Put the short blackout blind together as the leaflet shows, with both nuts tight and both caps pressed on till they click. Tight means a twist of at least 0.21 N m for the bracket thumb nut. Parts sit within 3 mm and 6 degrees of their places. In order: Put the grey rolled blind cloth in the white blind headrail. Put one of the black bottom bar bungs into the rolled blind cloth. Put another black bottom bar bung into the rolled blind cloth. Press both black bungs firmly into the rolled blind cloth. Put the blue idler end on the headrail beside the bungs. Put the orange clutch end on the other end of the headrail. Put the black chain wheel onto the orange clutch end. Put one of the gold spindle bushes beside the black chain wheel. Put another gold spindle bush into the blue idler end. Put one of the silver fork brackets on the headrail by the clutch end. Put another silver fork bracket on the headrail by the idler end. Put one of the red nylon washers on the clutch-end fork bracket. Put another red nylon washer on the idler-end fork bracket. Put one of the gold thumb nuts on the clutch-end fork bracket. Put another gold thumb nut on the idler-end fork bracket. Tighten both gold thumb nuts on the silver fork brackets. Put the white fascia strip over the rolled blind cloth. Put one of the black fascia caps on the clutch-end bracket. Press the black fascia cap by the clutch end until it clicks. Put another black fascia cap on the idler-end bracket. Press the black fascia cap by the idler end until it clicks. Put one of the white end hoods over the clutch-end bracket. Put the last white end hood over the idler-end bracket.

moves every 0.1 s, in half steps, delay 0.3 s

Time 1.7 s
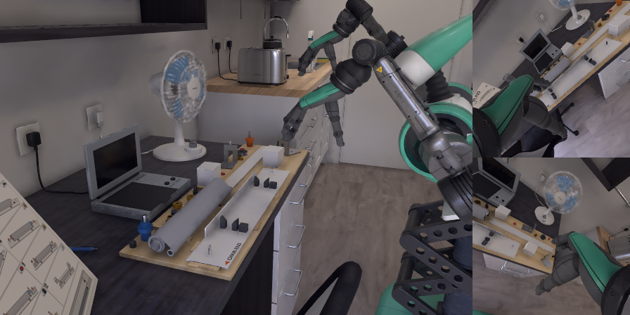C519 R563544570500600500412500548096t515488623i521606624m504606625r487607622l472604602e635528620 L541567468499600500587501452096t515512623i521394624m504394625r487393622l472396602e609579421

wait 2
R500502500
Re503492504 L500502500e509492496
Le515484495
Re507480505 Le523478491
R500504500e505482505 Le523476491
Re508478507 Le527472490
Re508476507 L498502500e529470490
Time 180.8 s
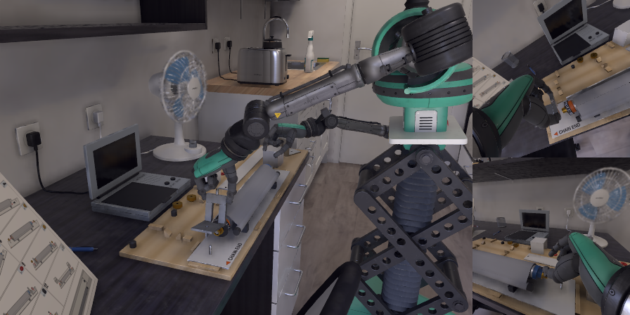C519 R525603554446566448416458534013t515527624i515567626m506544574r490540566l478539560e655592582 L486595449506599515595499469028t513482624i516425625m507455563r489457556l478459551e580511418

L500498498505500497500
L497498495515498495500
L496500493523496493500
L496504493527496492500
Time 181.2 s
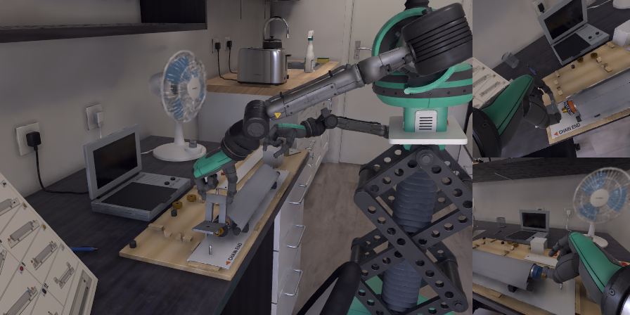C519 R525603554446566448416458534013t515527624i515567626m506544574r490540566l478539560e655592582 L486595449507599516595499469028t514482625i516425625m507455563r489457556l478459551e580511418

L497516495521498494500
L500528498513498495500
L500534500
L500532500
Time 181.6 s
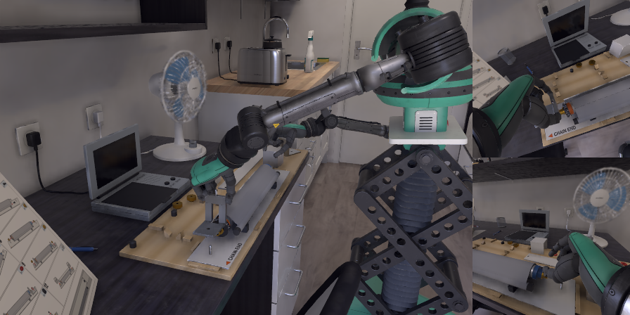C519 R525603554446566448416458534013t515527624i515567626m506544574r490540566l478539560e655592582 L486595448511594531596498471028t514482625i516425625m507455563r489457556l478459551e579514418

L502524502
L503514505
L504506507t503483497i501516497
L504502507
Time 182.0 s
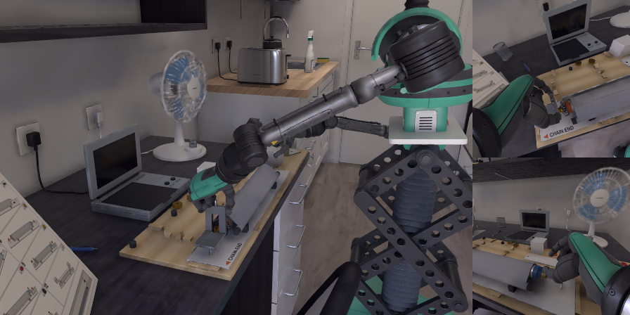C519 R525603554446566448416458534013t515527624i515567626m506544574r490540566l478539560e655592582 L486602448512593535596498472028t514482625i516425625m507455563r489457556l478459551e576518419

hold
hold
L500498500
hold
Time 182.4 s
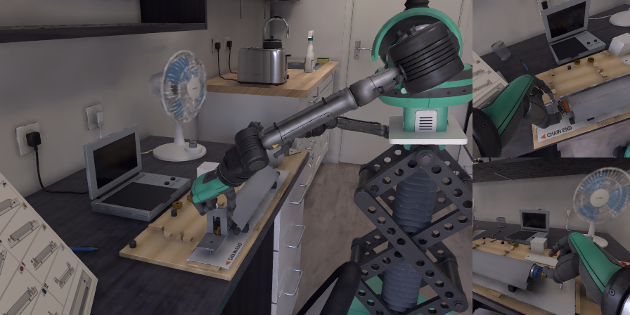C519 R525603554446566448416458534013t515527624i515567626m506544574r490540566l478539560e655592582 L486603449512593535596498472028t515482625i515425625m507455563r489457556l478459551e576518419

hold
hold
hold
hold
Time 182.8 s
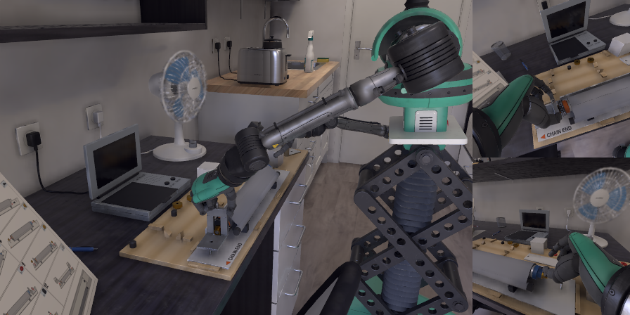C519 R525603554446566448416458534013t515527624i515567626m506544574r490540566l478539560e655592582 L486603449512593535596498472028t516482625i515425625m507455563r489457556l478459551e576518419

L500494500
L500486500
L500474500495504503500
L502466498489508504500
L502468498485510505500
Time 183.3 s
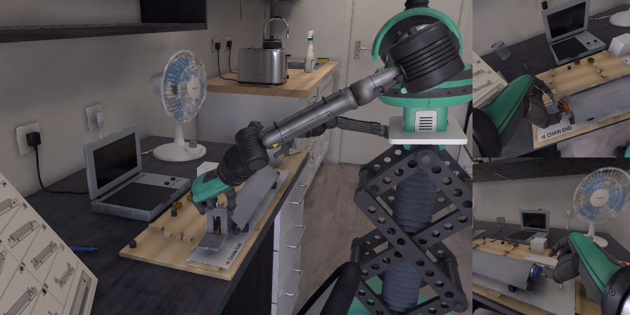C519 R525603554446566448416458534013t515527624i515567626m506544574r490540566l478539560e655592582 L486603449512593535596498472028t516482625i515425625m507455563r489457556l478459551e576518419

L501474496485508505500
L502486498491506504500
L500492498496502503500t500483497
hold
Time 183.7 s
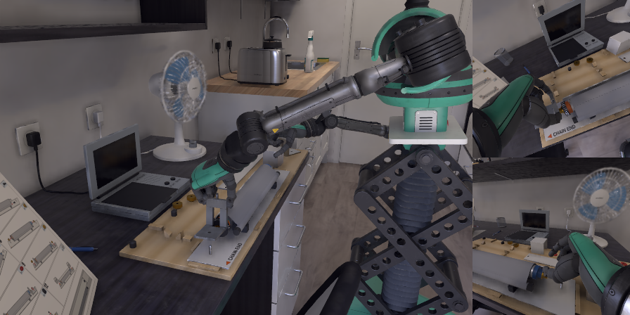C519 R525603554446566448416458534013t515527624i515567626m506544574r490540566l478539560e655592582 L486597449511596526594498467028t516482625i515425625m507455563r489457556l478459551e578515419

hold
hold
L500502498505500497500
L497502496513500495500
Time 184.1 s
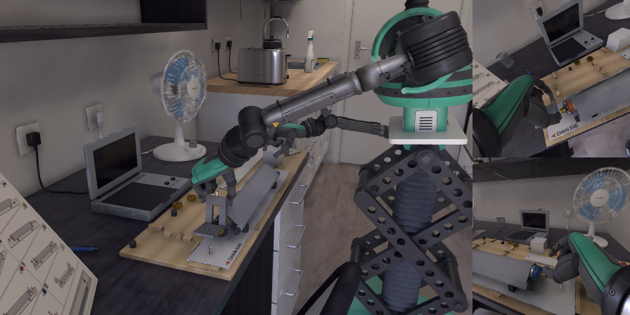C519 R525603554446566448416458534013t515527624i515567626m506544574r490540566l478539560e655592582 L486596448509597523594499466028t515482625i515425625m507455563r489457556l478459551e579514418

L495508495517500494500
L495512495518500496500
L499522496514500497500
L500526498
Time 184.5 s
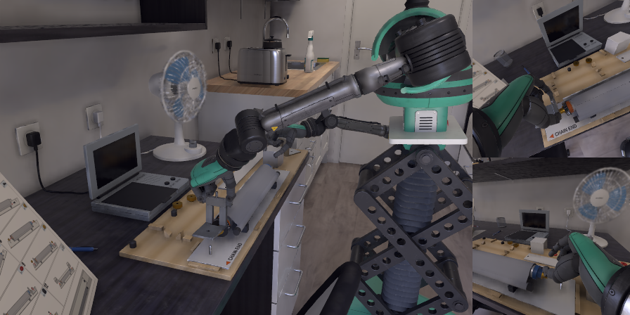C519 R525603554446566448416458534013t515527624i515567626m506544574r490540566l478539560e655592582 L486596448512595529594499466028t515482625i515425625m507455563r489457556l478459551e578515419

L500526502
L502522502
L503514505
L504506507
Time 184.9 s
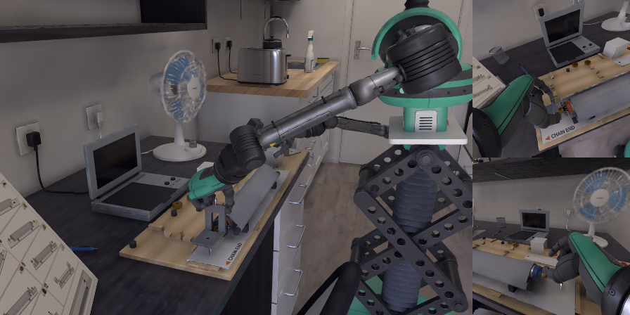C519 R525603554446566448416458534013t515527624i515567626m506544574r490540566l478539560e655592582 L485601447513592536594500466028t515482625i515425625m507455563r489457556l478459551e575519419

L504500509
L504500507
hold
hold
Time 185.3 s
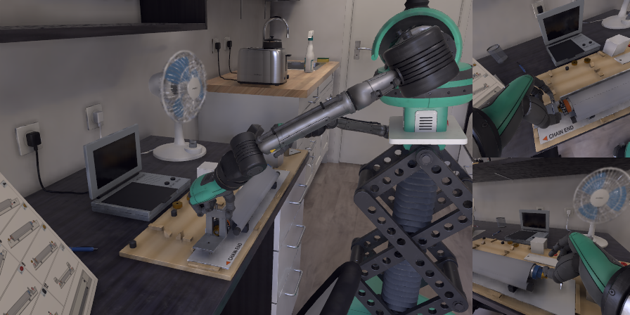C519 R525603554446566448416458534013t515527624i515567626m506544574r490540566l478539560e655592582 L486604448513592536594500466028t515482625i515425625m507455563r489457556l478459551e575520420

hold
hold
hold
L500500500500496498500
L500504500502494498500
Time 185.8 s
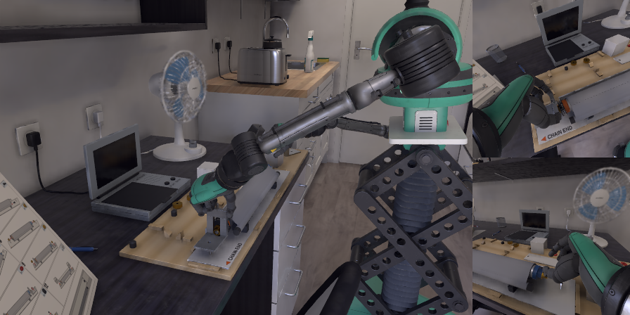C519 R525603554446566448416458534013t515527624i515567626m506544574r490540566l478539560e655592582 L486604449513592536594500466028t515482625i515425625m507455563r489457556l478459551e575519420

L500510500502496498500
L500516500502498498500
L500520500
L500522498
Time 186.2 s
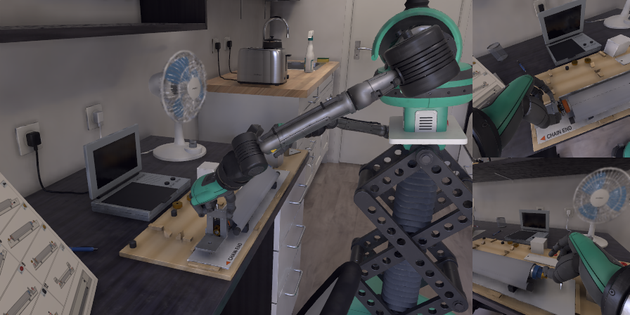C519 R525603554446566448416458534013t515527624i515567626m506544574r490540566l478539560e655592582 L486605449513592537595499468028t515482625i515425625m507455563r489457556l478459551e575519420

L502518500
L502512500
L500506500
hold
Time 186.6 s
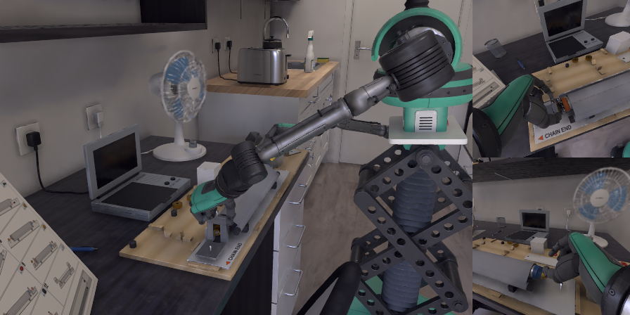C519 R525603554446566448416458534013t515527624i515567626m506544574r490540566l478539560e655592582 L486609449514592538595498469028t515482625i515425625m507455563r489457556l478459551e573521420

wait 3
Rt500494500i500505500 Lt501491499i501508499
Rt500489500i500511500 Lt500499500i500501500
Rt500484500i500516500 Lt500501500i500499500
Lt500501500i500498500
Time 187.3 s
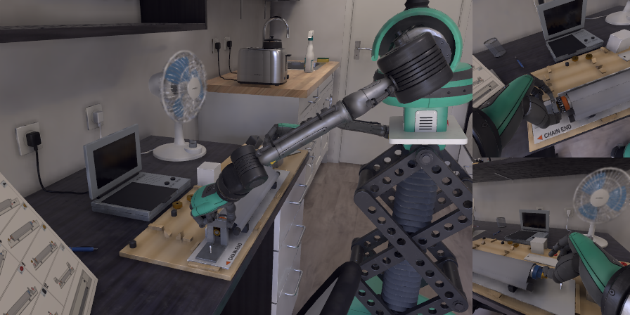C519 R525603554446566448416458534013t515527624i515567626m506544574r490540566l478539560e655592582 L486610449514592537595498469028t515482625i515425625m507455563r489457556l478459551e573522420

Rt500492500 Lt500502500i500498500
Rt500497500 Lt500503500i500498500
Lt500506500i500494500m500501504r500502503l500501501
Li500495500m500502507r501503504l501502505
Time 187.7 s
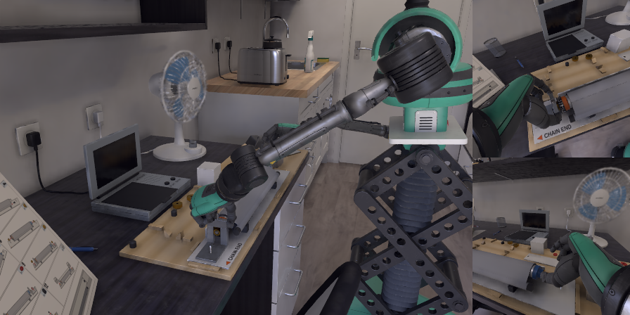C519 R525603554446566448416458534035t515512624i515582626m506544574r490540566l478539560e655592582 L486610449514592537595498469031t515484625i515423625m507455563r489457556l478459551e573522420

Lm500502507r500502506l500501504
Lm500500506
R502498510502502498500 L500494500t501500500m500500505l500500502
R507498523503506493500e507500505 L500486498r500500502
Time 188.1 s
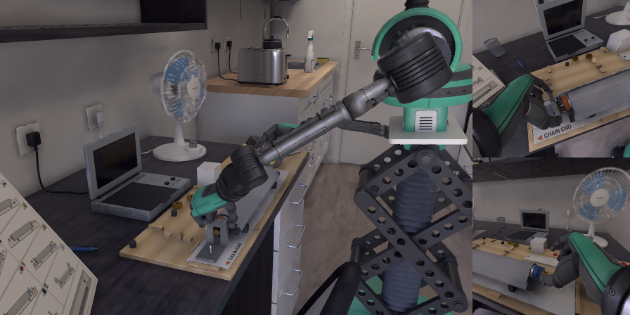C519 R525603554446566448416458534039t515509624i515584626m506544574r490540566l478539560e655592582 L486610449514592537595498469038t515489625i515418626m507456566r490459559l478460553e573522420

R513498544503512485500e510498510 L499470496r500500502l501500502
R520498565504520479500e511498514 L499452496r500500502
R525496579505524474500e509500523 L499444496r500500502l500500502
R526496584504524472500e501504535 L500452498l500500501
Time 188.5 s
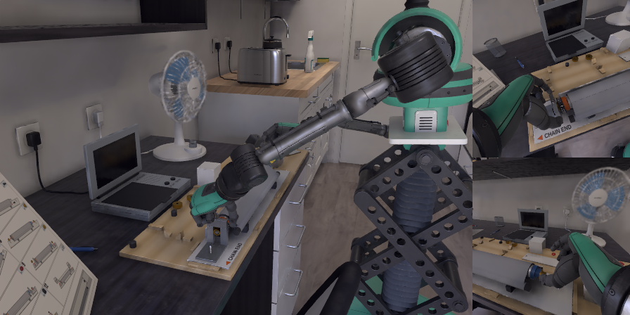C519 R525602557446567449416459535039t515509624i515584626m506544574r490540566l478539560e656592582 L486609449514592537595498469039t515490625i515417625m507457573r490460563l478460557e573522420

R524496585504524472500e493504546 L500468498
R522496585506524472500e487504556 L498484500r500500501l501501501
R524496583506524472500e481502565
R524496585506526472500e477500564
